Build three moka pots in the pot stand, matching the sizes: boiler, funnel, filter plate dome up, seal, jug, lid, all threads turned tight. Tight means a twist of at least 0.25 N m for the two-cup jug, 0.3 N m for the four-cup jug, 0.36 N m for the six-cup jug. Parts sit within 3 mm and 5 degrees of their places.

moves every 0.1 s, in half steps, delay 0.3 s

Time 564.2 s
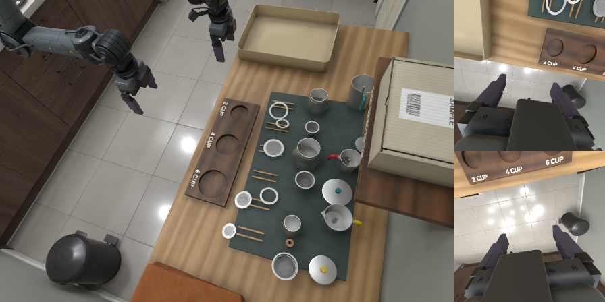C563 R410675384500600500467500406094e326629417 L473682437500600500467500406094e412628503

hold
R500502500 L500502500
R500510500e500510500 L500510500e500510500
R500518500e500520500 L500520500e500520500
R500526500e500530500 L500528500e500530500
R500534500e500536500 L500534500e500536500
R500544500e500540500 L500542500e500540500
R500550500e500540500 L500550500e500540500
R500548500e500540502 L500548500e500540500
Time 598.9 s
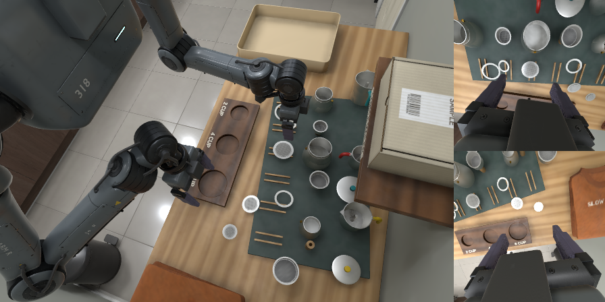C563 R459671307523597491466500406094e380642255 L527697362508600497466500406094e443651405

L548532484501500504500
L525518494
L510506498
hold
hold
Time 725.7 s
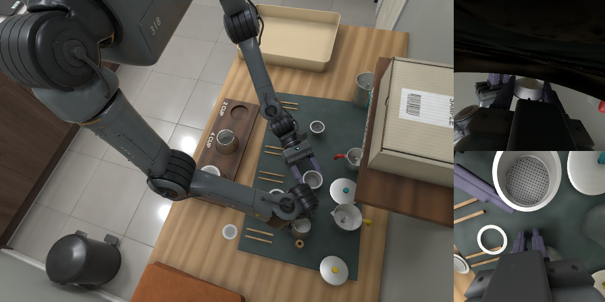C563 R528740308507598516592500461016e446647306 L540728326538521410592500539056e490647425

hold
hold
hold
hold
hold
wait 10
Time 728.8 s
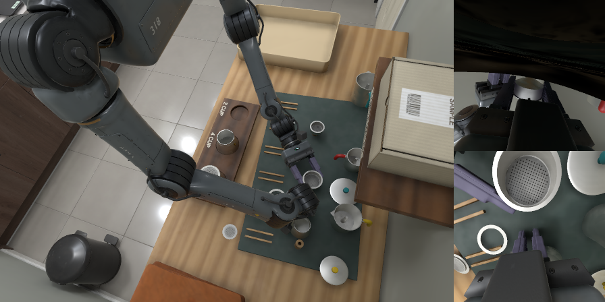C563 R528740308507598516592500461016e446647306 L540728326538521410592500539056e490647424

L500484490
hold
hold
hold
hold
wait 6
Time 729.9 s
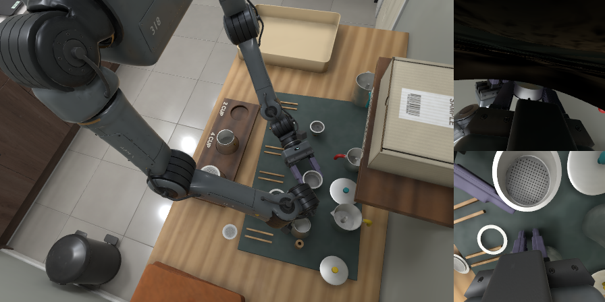C563 R528740308507598516592500461016e446647306 L540728326538520410592500539056e490647424

hold
hold
hold
hold
hold
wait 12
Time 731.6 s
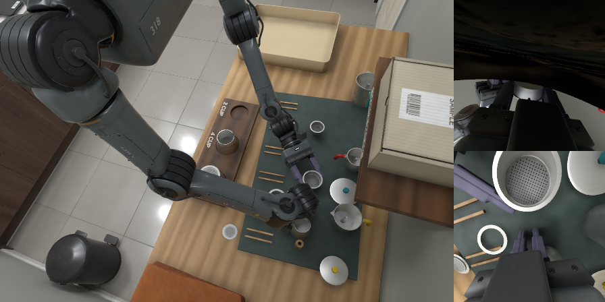C563 R528740308507598516592500461016e446647306 L540728326538520410592500538056e490647424

hold
hold
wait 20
L500484490498504498500
hold
hold
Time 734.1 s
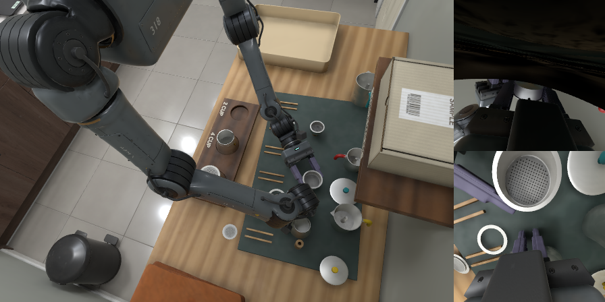C563 R528740308507598516592500461016e446647306 L540728325538520410592500539056e490647424

hold
hold
hold
hold
hold
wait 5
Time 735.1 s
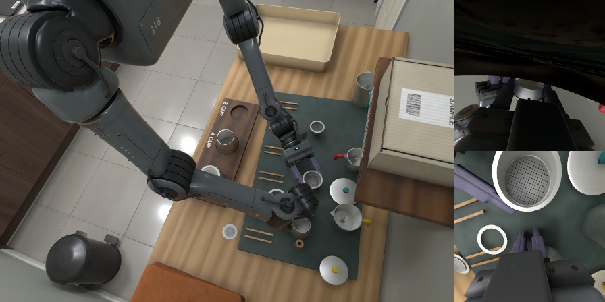C563 R528740308507598516592500461016e446647306 L540728325538520410592500538056e490647424

hold
hold
hold
hold
hold
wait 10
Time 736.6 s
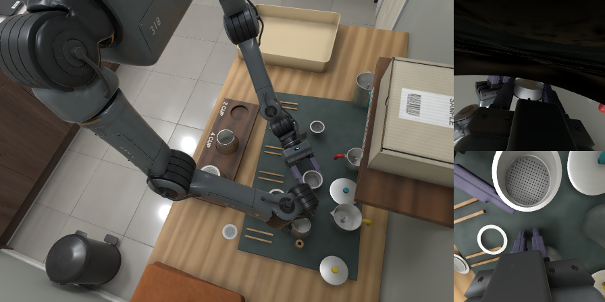C563 R528740308507598516592500461016e446647306 L540728325538520410592500538056e490647424

hold
hold
hold
hold
hold
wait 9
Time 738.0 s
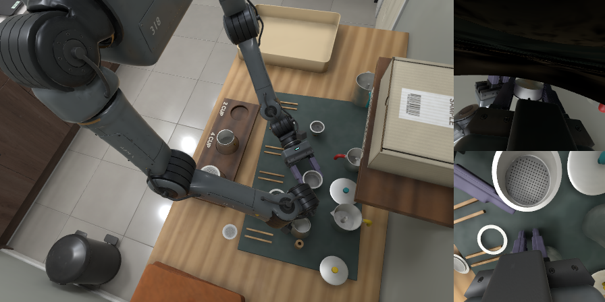C563 R528740308507598516592500461016e446647306 L540728325538520410592500539056e490647424

hold
hold
hold
hold
hold
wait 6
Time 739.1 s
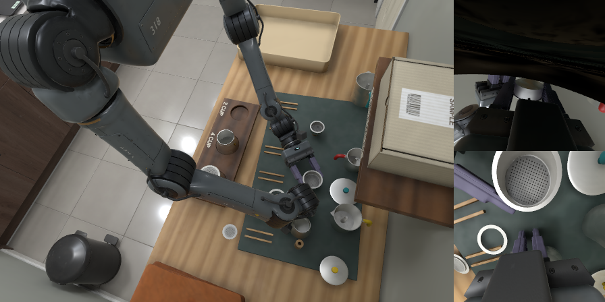C563 R528740308507598516592500461016e446647306 L540728325538520410592500538056e490647424

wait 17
L500484490
L500484490495504497500
hold
hold
hold
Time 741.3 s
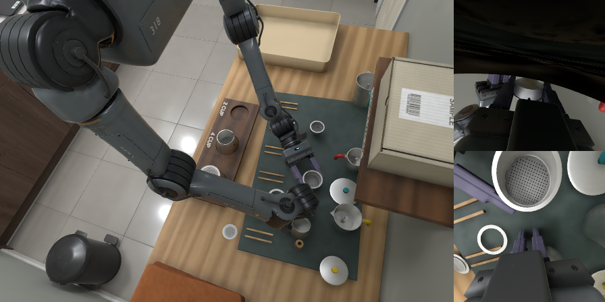C563 R528740308507598516592500461016e446647306 L540728325538520410592500539056e490647424

hold
L500484490496504499500
hold
hold
hold
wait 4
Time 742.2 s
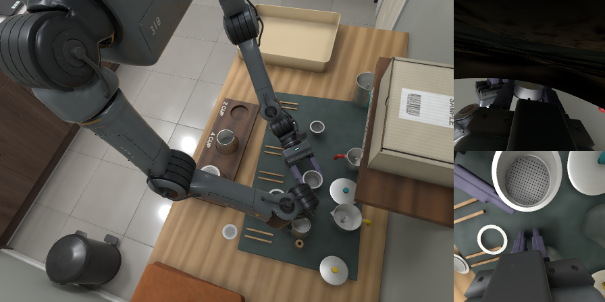C563 R528740308507598516592500461016e446647306 L540728325538519410592500539056e490647424

hold
hold
hold
hold
hold
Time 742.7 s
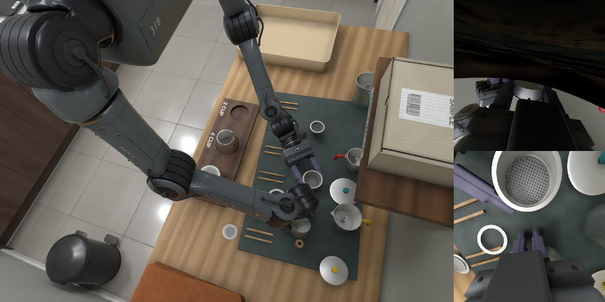C563 R528740308507598516592500461016e446647306 L540728325538519409592500538056e490647424

hold
hold
hold
hold
hold
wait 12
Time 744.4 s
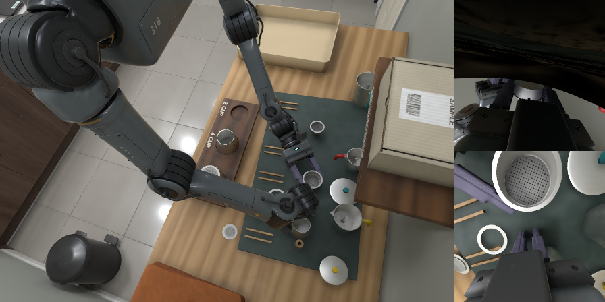C563 R528740308507598516592500461016e446647306 L540727325538519409592500538056e490647424

hold
hold
L500484490
hold
hold
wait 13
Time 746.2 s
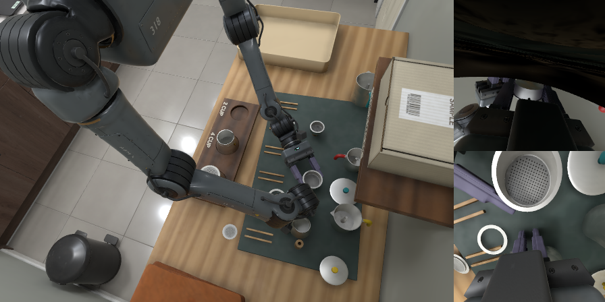C563 R528740308507598516592500461016e446647306 L540727325538519410592500539056e490647424

hold
hold
hold
hold
hold
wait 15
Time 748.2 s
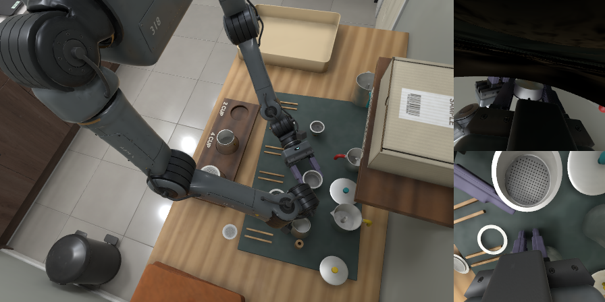C563 R528740308507598516592500461016e446647306 L540727325537519409592500538056e490647424

hold
hold
hold
hold
hold
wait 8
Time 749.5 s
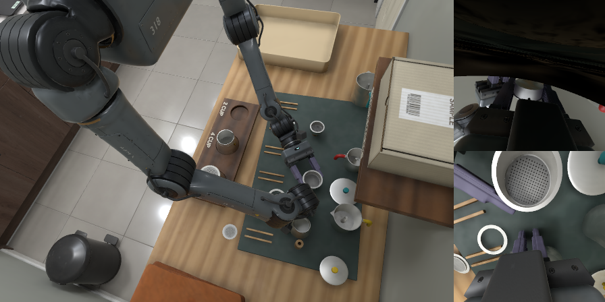C563 R528740308507598516592500461016e446647306 L540727325538519410592500539056e490647424

hold
hold
hold
hold
hold
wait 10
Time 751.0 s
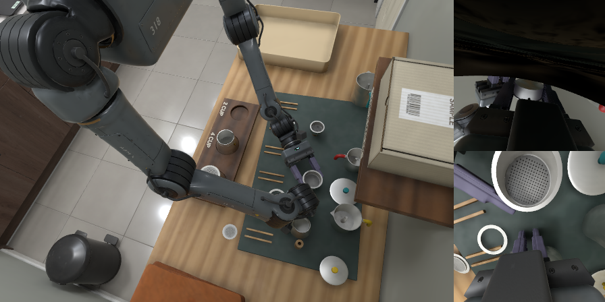C563 R528740308507598516592500461016e446647306 L540727325538519409592500538056e490647424

hold
hold
hold
hold
hold
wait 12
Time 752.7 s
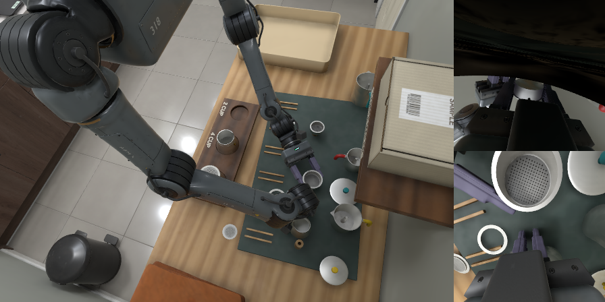C563 R528740308507598516592500461016e446647306 L540727325538519409592500539056e490647424

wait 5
L500484490
L500482490496504499500
hold
L500480490
hold
hold
hold
hold
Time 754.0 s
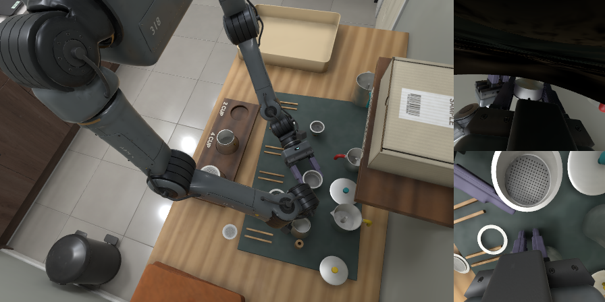C563 R528740308507598516592500461016e446647306 L540727325538519410592500539056e490647424

hold
hold
hold
hold
hold
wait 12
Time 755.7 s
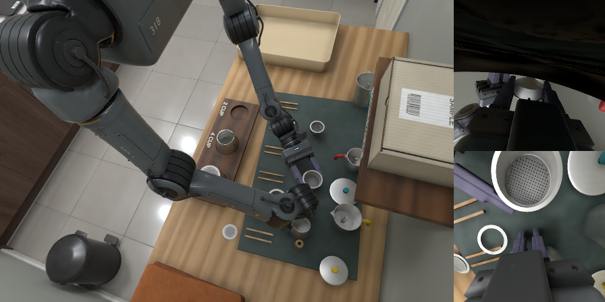C563 R528740308507598516592500461016e446647306 L540727326538519409592500538056e490647424

hold
hold
hold
hold
hold
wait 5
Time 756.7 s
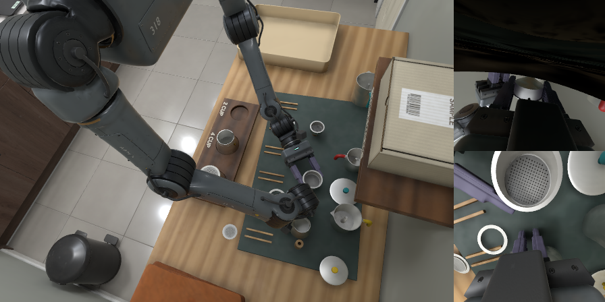C563 R528740308507598516592500461016e446647306 L540727326538519409592500538056e490647424

hold
hold
hold
hold
hold
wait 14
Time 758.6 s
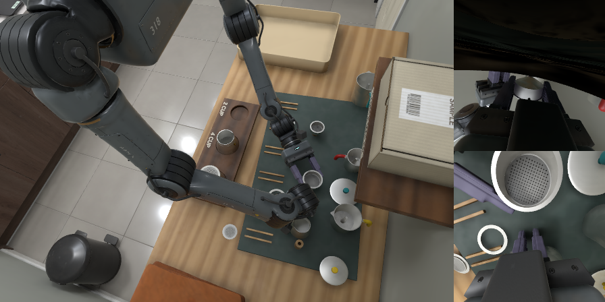C563 R528740308507598516592500461016e446647306 L540727326538519409592500538056e490647425

hold
hold
hold
hold
hold
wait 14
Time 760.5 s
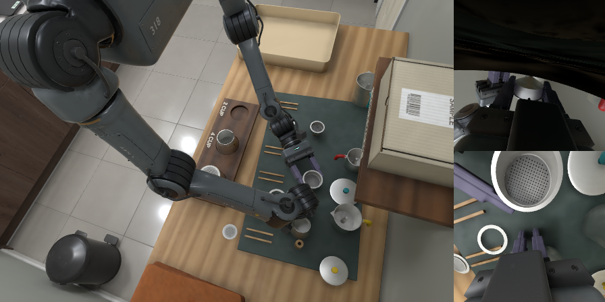C563 R528740308507598516592500461016e446647306 L540727326538519409592500539056e490647425

hold
hold
hold
hold
hold
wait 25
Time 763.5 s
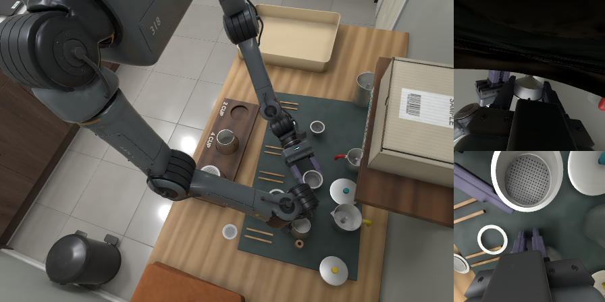C563 R528740308507598516592500460016e446647306 L540727326538519409592500538056e490647425

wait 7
R493520507
hold
hold
hold
hold
hold
L502482489493504497500
hold
L502480488493504497500
L502480488493502497500
hold
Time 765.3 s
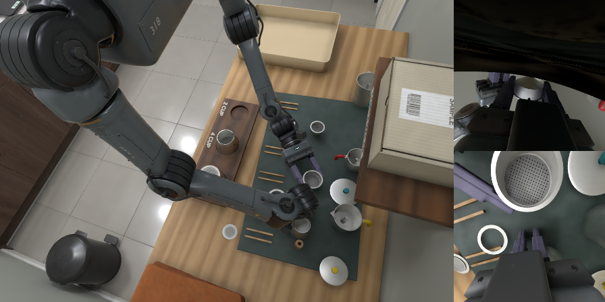C563 R528740308507598516592500460016e446647306 L540727326538518409592500538056e490647424

L502480488493504497500
hold
hold
hold
hold
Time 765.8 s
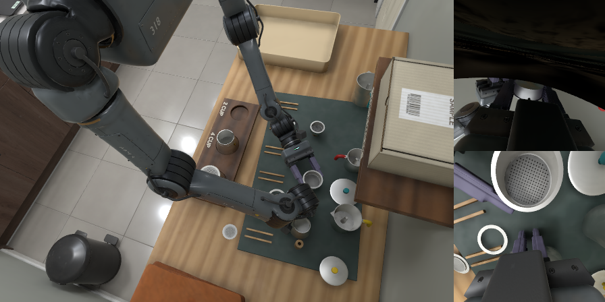C563 R528740308507598516592500460016e446647306 L540727326538517409592500538056e490647423

hold
hold
hold
hold
hold
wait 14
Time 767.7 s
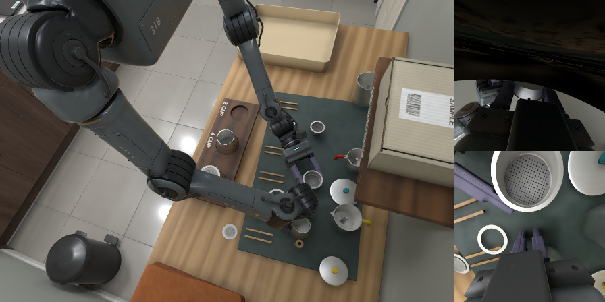C563 R528740308507598516592500460016e446647306 L540727325538517409592500538056e490647423

hold
hold
hold
hold
hold
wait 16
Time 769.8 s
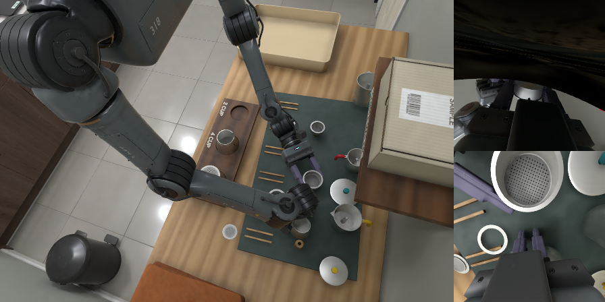C563 R528740308507598516592500460016e446647306 L540727325538517409592500538056e490646423

hold
hold
hold
hold
hold
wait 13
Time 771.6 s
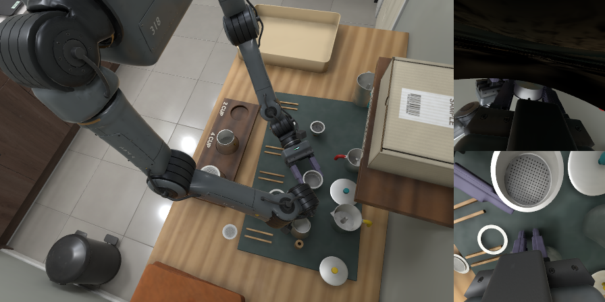C563 R528740308507598516592500460016e446647306 L540727325538517409592500538056e490646423

hold
hold
hold
hold
hold
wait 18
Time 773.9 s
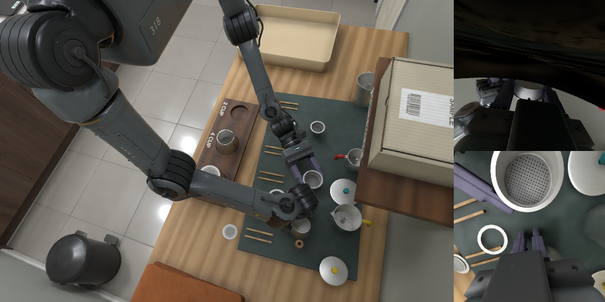C563 R528740308507598516592500460016e446647306 L540727325538517409592500538056e490647423

hold
hold
hold
hold
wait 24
L502480489
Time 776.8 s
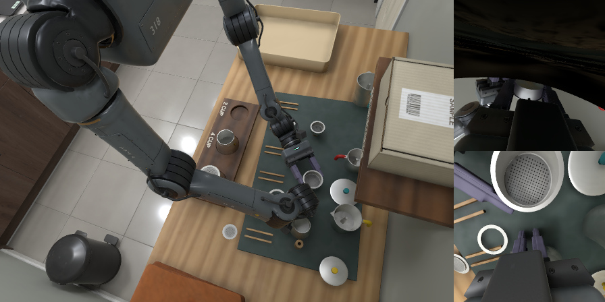C563 R528740308507598516592500460016e446647306 L540727325538517409592500539056e490647423

hold
L502480489493504497500
hold
hold
hold
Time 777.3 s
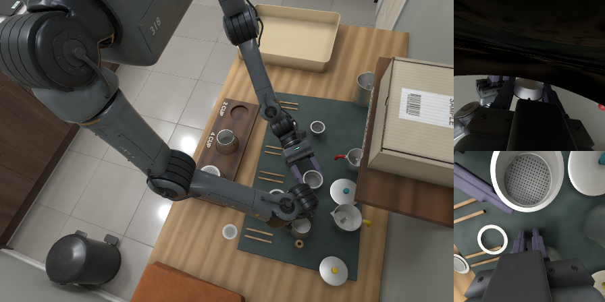C563 R528740308507598516592500460016e446647306 L540727325538517409592500538056e490647423

hold
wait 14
L502480488
hold
hold
hold
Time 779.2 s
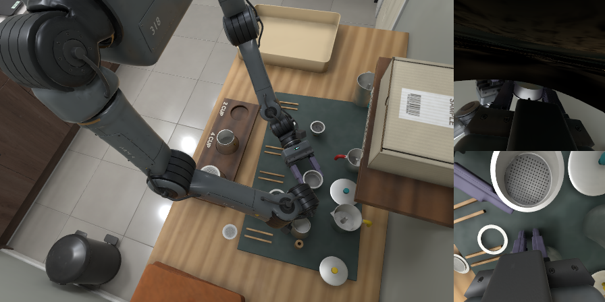C563 R528740308507598516592500461016e446647306 L540727326538516409592500538056e490646423

hold
hold
hold
hold
hold
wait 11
